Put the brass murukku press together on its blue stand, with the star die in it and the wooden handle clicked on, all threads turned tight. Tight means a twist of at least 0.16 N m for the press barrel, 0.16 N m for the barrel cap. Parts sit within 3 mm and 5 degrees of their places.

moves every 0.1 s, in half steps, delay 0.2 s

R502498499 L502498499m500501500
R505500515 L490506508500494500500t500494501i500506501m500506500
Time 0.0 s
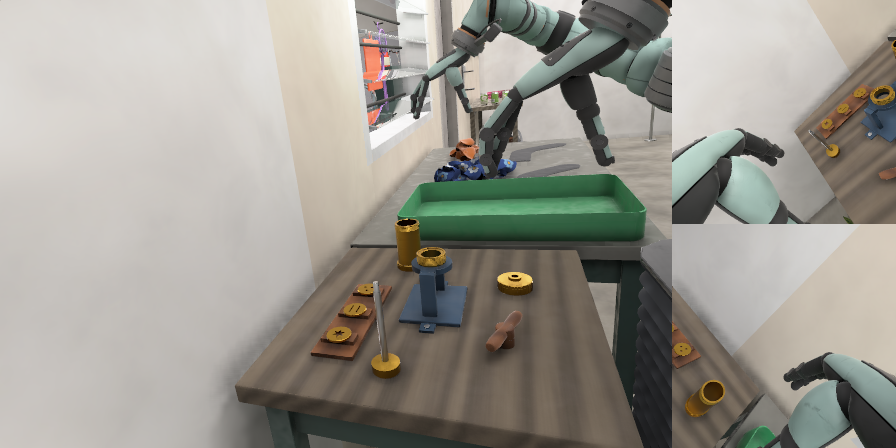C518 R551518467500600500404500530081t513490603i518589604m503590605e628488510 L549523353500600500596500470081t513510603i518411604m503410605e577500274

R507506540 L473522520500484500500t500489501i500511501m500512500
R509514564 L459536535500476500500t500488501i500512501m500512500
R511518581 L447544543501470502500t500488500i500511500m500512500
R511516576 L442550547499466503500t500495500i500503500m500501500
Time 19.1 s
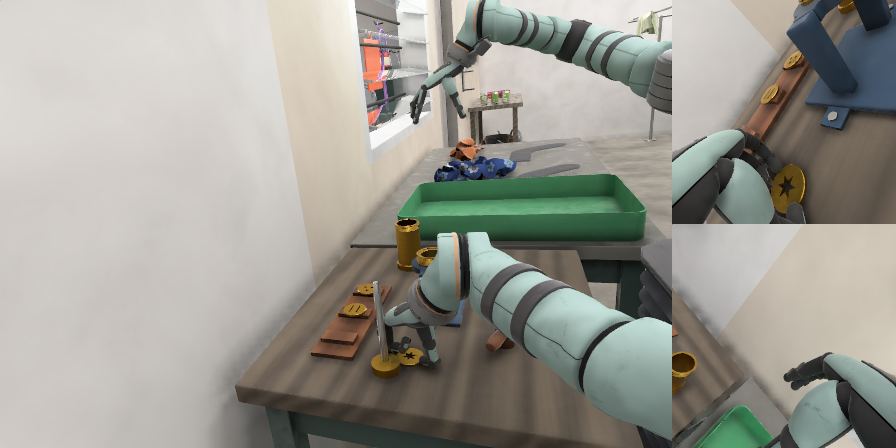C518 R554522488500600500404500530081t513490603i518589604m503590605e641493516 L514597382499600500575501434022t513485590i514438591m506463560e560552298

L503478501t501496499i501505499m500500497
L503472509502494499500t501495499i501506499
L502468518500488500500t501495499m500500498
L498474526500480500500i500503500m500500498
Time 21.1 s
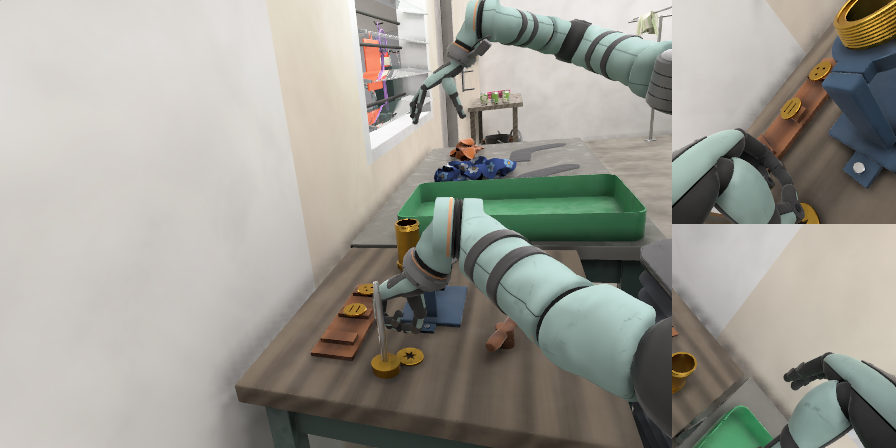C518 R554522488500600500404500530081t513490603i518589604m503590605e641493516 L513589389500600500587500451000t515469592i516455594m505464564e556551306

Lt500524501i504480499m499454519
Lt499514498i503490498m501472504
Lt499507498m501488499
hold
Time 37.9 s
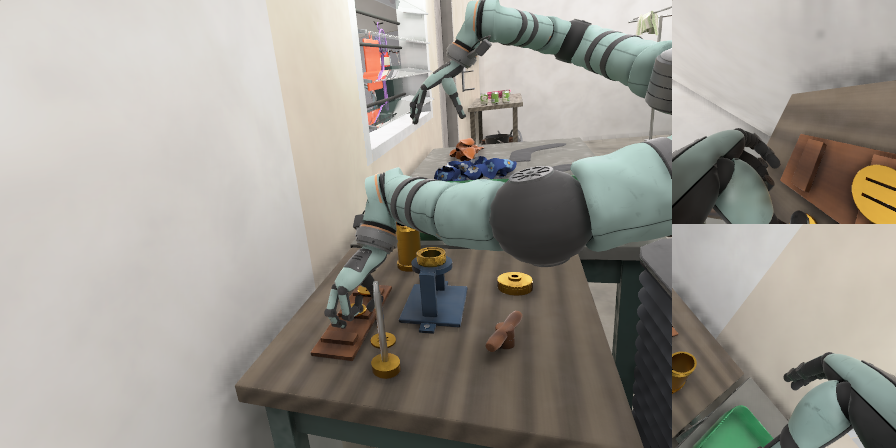C518 R554523488500600500404500530081t513490603i518589604m503590605e641493516 L498586397503600497571500570032t513491592i513430592m505463562e546534347

L530508496499472496500e498432530
L527506491499472496500e500404544
L519502487499472498500e509418545
L513498489500478500500e514446540
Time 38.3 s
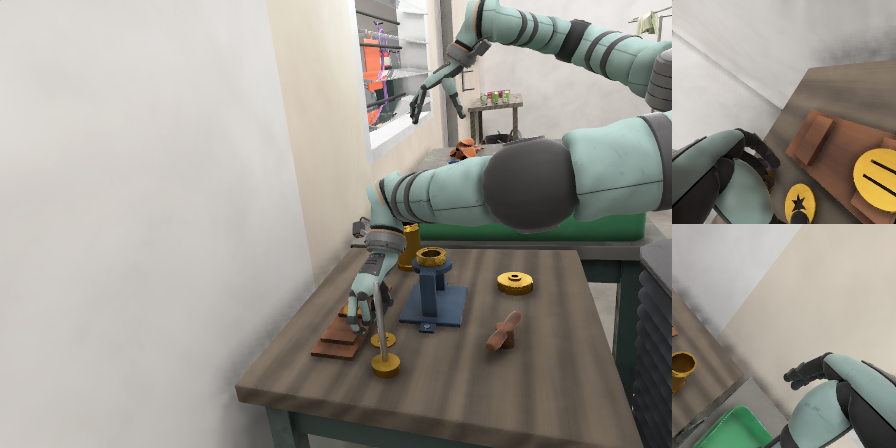C518 R554523488500600500405500530081t513490603i518589604m503590605e641493516 L504589396505600496554500584032t513491592i513430592m505463562e546527351

L508496493500488500500e509476527
hold
hold
hold
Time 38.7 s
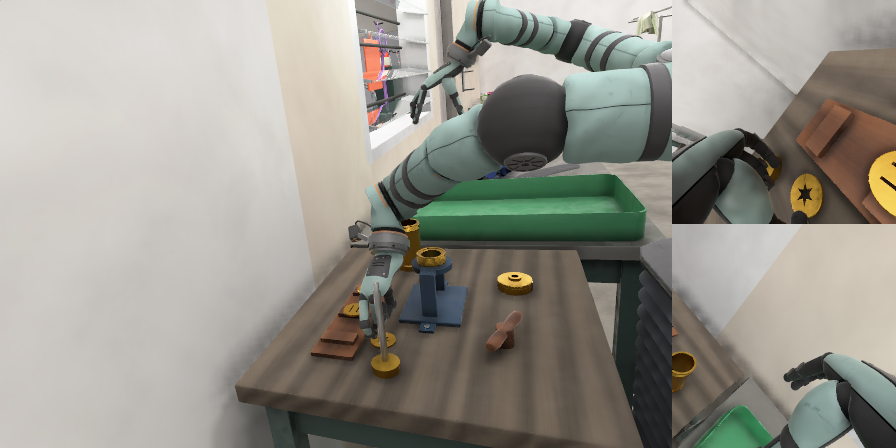C518 R554523488500600500404500530081t513490603i518589604m503590605e641493516 L506590394506600497543501590032t513491592i513430592m505463562e548513359

hold
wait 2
L503498495
hold
hold
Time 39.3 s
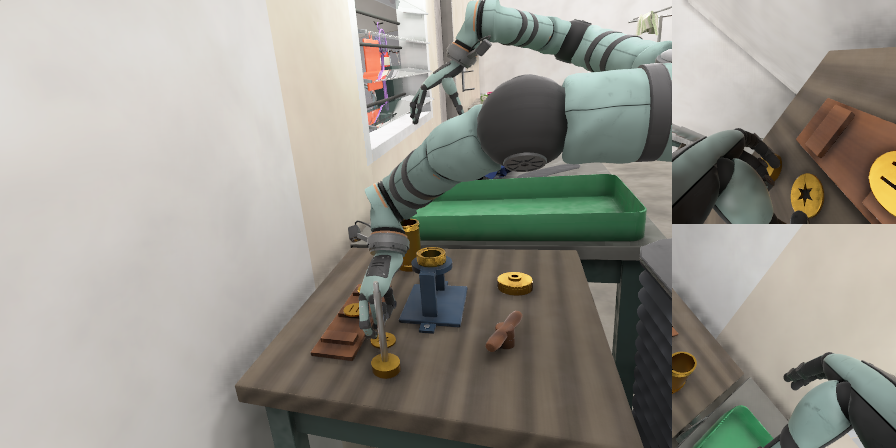C518 R554523488500600500404500530081t513490603i518589604m503590605e641493516 L506590395506600497543501590032t513491592i513430592m505463562e548513359

L502498499
L502510499
L502522499502498499500
L504526499
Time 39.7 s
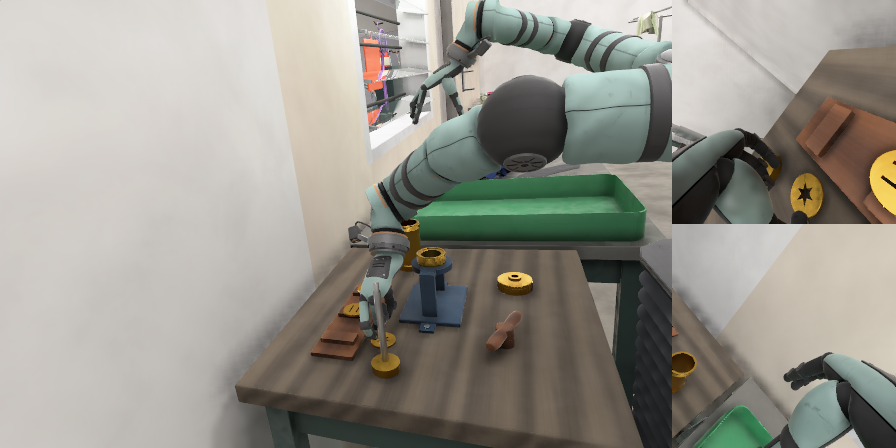C518 R554523488500600500404500530081t513490603i518589604m503590605e641493516 L506590394506600497543501590032t513491592i513430592m505463562e548513359

L504522499
L501518497
L501514497
hold
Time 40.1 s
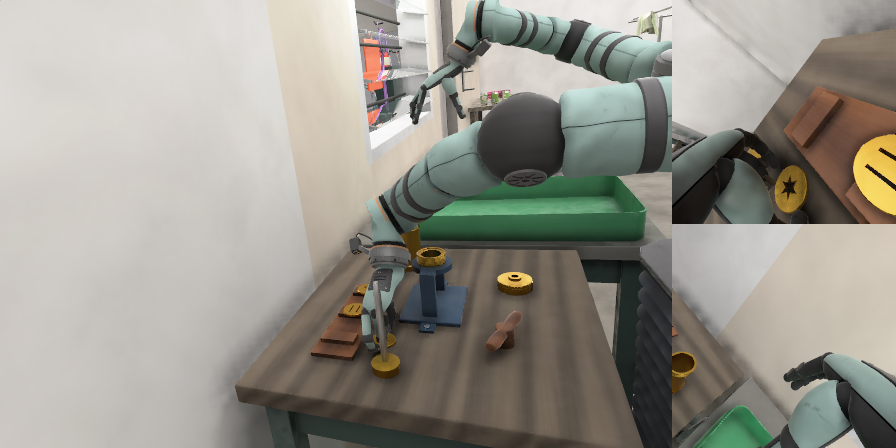C518 R554523488500600500404500530081t513490603i518589604m503590605e641493516 L506596395507600497542500591032t513491592i513430592m505463562e548518360

hold
Li500500501
hold
Lt501498499i501503500
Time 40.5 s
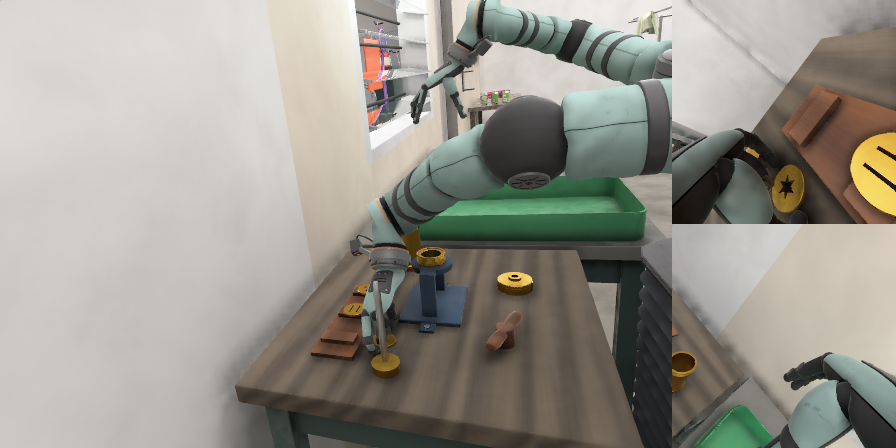C518 R554522488500600500404500530081t513490603i518589604m503590605e641493516 L506596395506600497542500591032t512491591i513430591m505463562e548519360

Lt501496499i501506500
hold
Lt501495500
L503506497t501495500i500504501
Li500504501
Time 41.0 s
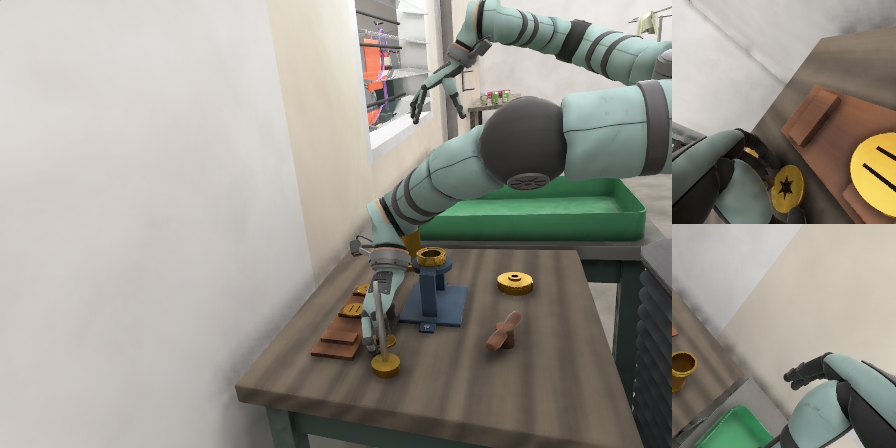C518 R554523488500600500404500530081t513490603i518589604m503590605e641493516 L506597395506600497542500591027t513488590i513433590m505463562e548519360

Li500504501
Li501504501
Lt501498500
Lt500503500i500500501
